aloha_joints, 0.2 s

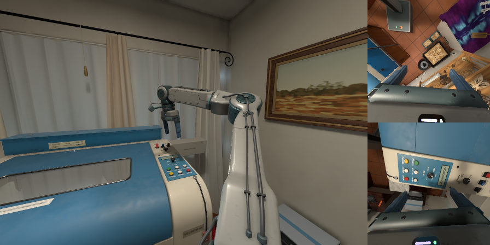R joints 4 127 81 120 -105 112, 399 -650 165, -11 -9 -99, 85 -52 -5, 110. L joints -5 140 63 138 -106 -18, 439 619 273, 0 0 -100, 0 100 0, 110. Torso joints 785. Camera 90 -85 325, 39 -91 -16, -92 -40 0
[-0.081, 2.447, 1.095, 2.415, -1.853, -0.309, 1.00, 0.075, 2.208, 1.413, 2.086, -1.836, 1.960, 1.00, 0.785]

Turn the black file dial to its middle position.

done
